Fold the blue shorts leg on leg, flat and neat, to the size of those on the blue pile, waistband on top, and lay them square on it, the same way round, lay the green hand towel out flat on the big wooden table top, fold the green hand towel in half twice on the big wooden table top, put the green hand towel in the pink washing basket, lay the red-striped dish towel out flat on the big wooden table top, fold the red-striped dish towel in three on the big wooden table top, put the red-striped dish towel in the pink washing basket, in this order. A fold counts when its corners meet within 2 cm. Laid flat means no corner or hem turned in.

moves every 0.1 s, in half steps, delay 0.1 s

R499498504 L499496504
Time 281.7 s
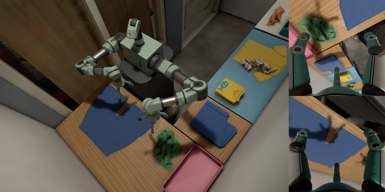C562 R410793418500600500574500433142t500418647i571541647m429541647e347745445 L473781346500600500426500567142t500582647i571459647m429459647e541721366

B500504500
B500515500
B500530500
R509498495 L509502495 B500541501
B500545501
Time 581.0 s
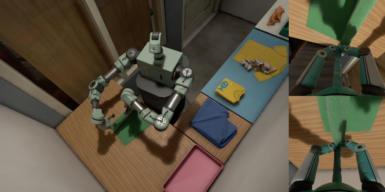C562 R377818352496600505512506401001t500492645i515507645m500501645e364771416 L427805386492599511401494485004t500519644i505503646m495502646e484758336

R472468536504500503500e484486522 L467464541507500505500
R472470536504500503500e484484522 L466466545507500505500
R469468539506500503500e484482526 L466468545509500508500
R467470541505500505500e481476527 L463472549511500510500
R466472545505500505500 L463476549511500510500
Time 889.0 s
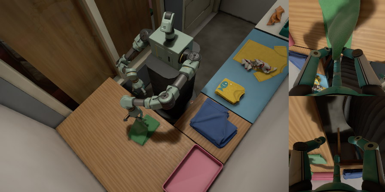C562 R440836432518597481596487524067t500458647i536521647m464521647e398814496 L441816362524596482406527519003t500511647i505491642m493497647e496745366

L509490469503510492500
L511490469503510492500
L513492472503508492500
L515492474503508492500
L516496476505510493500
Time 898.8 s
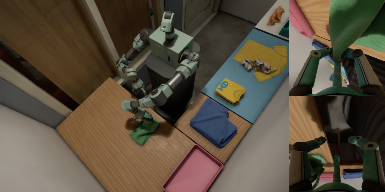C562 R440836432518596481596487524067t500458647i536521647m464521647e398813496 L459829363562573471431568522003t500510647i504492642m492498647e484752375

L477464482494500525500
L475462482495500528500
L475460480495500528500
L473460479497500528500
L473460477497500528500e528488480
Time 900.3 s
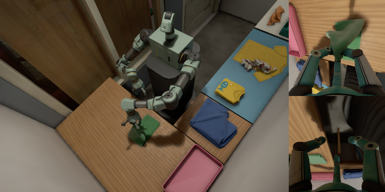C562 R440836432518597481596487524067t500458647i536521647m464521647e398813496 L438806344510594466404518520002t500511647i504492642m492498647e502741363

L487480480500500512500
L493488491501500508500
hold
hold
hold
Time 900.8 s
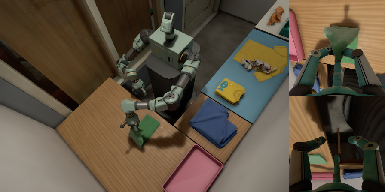C562 R440836432518597481596487524067t500458647i536521647m464521647e398813496 L436803341505594467403512520002t500511647i504493642m492499646e504741363

hold
hold
hold
L502498502
hold
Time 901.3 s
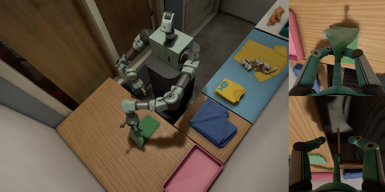C562 R440836432518597481596487524067t500458647i536521647m464521647e398813496 L436804341505594467403512520002t500511647i504493642m492499646e504741362

hold
B502500500
B509500500
B519500500
R498500498 B529500500
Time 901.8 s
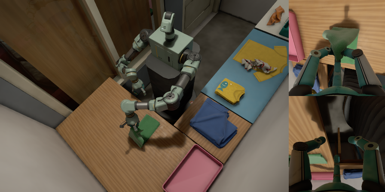C562 R439836430517596480596488524067t500458647i536521647m464521647e396813493 L434803339504594466403512520002t500511647i504493642m492499646e501741360

B538500500
B544500500
B549500500
B550500500
B550501500
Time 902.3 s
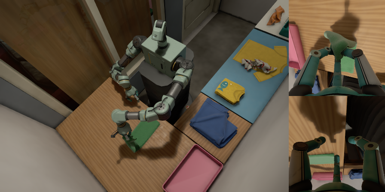C562 R423836413518597481596487524067t500458647i536521647m464521647e380814476 L418804321505594467403512520002t500511647i504493642m492499646e486741343

B548501500
B543500500
B536500500
L503494505 B528500500
B518500500
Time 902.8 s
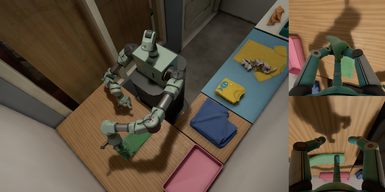C562 R409836397518597481596487524067t500458647i536521647m464521647e367813461 L404804306505594467403512520002t500511647i504493642m492499646e473741328

B508500500
hold
hold
hold
hold
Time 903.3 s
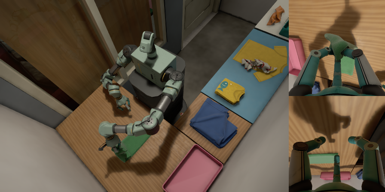C562 R408836397517597480596488524067t500458647i536521647m464521647e365813459 L404803305504594466403512520002t500511647i504493642m492499646e471741326

hold
hold
hold
hold
hold
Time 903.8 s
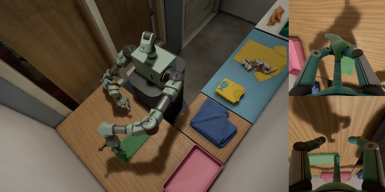C562 R408836396518597481596487524067t500458647i536521647m464521647e365813459 L403804305505594467403512520002t500511647i504493642m492499646e471741326

hold
hold
Re494492501
Re478472500
Re463454502
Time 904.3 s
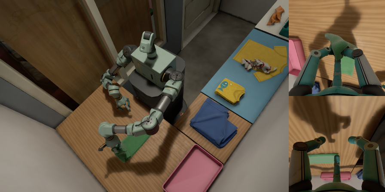C562 R408836396518597481596487524067t500458647i536521647m464521647e364812460 L403804305505594467403512520002t500511647i504493642m492499646e471741326

Re457442501
Re457436501
Re458432499
Re460430497
Re465428494
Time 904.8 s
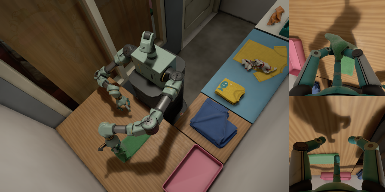C562 R408836396517597481596488524067t500458647i536521647m464521647e355798459 L403804305505594467403512520002t500511647i504493642m492499646e471741326

Re470436495
hold
hold
hold
hold
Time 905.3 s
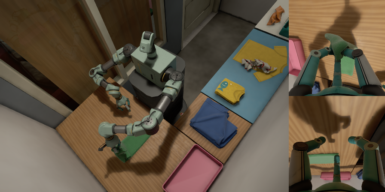C562 R408836396518596480596487524067t500458647i536521647m464521647e351790459 L403804305505594467403512520002t500511647i504493642m492499646e471741326

R507498493
R513498484498502500500
R521498469496502499500
R527498458494504499500
R535498447494504499500
R538498442494504499500
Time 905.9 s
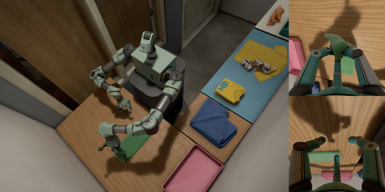C562 R412836389518596478597487523067t500458647i536521647m464521647e354791452 L403804305505594467403512520002t500511647i504493642m492499646e471741326

R541498438492504497500
R541498438492504497500
R541500440492504497500
R540500442492506499500
R540502444492506499500e538524456
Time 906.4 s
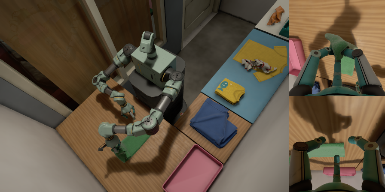C562 R420837375519594473597486520067t500458647i536521647m464521647e360794439 L403804305505594467403512520002t500511647i504493642m492499646e471741326

R540500446490506498500
R538502445492504497500
R538502445492504497500
R537502447492504499500
R539502450492504499500
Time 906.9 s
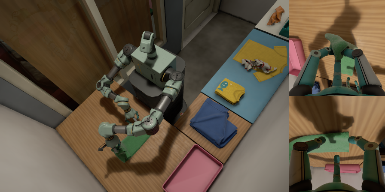C562 R429838363520592467597486518067t500458647i536521647m464521647e368798430 L403804304505594467403512520002t500511647i504493642m492499646e471741326

R539504450492504499500
R537508451494504499500
R536518453
R534526455e547528473
R533534459
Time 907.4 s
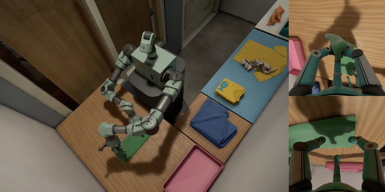C562 R437841351519591463598486516067t500458647i536521647m464521647e378801422 L403804304505594467403512520002t500511647i504493642m492499646e471741326

R528534464498500500500
R523528473
R515522482
R510510491
hold
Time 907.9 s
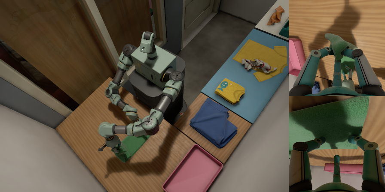C562 R441847345519591463598486516067t500458647i536521647m464521647e385805420 L404804304505594467403512520002t500511647i504493642m492499646e471741326

hold
hold
hold
hold
R499498504
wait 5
R500498502
R500500502
hold
R500500502
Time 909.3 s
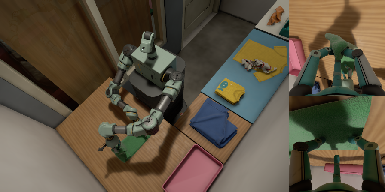C562 R441848345519591463598486516067t500458647i536521647m464521647e385806420 L403804304505594467403512520002t500511647i504493642m492499646e471741326

R500500500
Ri500499499
hold
R502498502
Ri500499500
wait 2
L501500504
R501498504 L502504502498500502500
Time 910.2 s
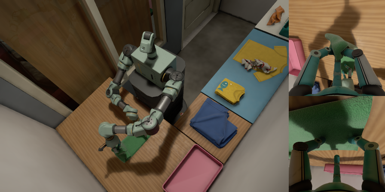C562 R441848345519591463598486516067t500458647i536520646m464521647e385806420 L403804304505594467403512520002t500511647i504493642m492499646e471741326

R501500504i500500501 L500512502
R503502507 L500518502496502501500
R505500507i501500501 L498524502496502501500
R507500509 L498526500493502503500
R510498512 L496526497493500503500
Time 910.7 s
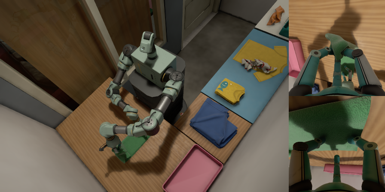C562 R442849346519591463598486516065t500458647i534519647m464521647e385806420 L403808304504593465403511520002t500511647i505493642m492499646e471744326

R512498514i503502500 L497526495493500503500
R515498519 L495526495493500503500
R515498521i504503500 L493528493493500503500i479517481
R517498521i504502501 L491526490493500503500
R517498521i505502501 L493526491493500503500
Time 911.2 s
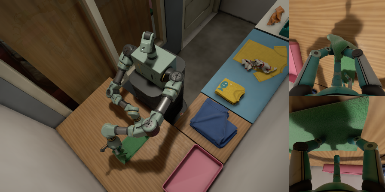C562 R444849349519591463598486516066t500458647i534520646m464521647e385807421 L402814302502592460403510520002t500511647i505493642m492499646e470749326

R517498521 L493526491493502503500
R519498521 L493524491493502505500
R517500521 L491524490493500503500
R515500519i504502501 L491524490491500503500
R515500519i505502501 L491524490490500500500
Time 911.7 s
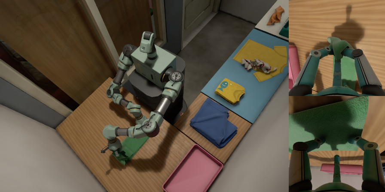C562 R448849353519591463598486516066t500458647i535520646m464521647e386808421 L400820299500590456402509520002t500511647i505493642m492499646e469753326

R513498518 L491524490490500500500
R515498519i505503501 L492524488492500501500
R515498519 L492524488492500501500
R515500517 L492524488492500501500
R515500517 L492524488492500501500
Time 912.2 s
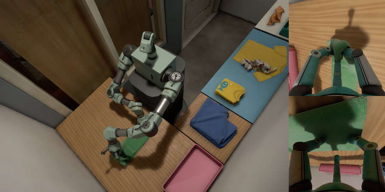C562 R451848356519591463598486516067t500458647i535521647m464521647e386808421 L398826296499587450402510519002t500511647i505493642m492499646e466758328

R513500516 L492524488492500501500
R513498516 L490522488490500500500
R513498516i505502500 L490524488490500500500e477522516
R514498514i506502500 L489524490490500500500e475516518
R512498514 L491524490492500501500
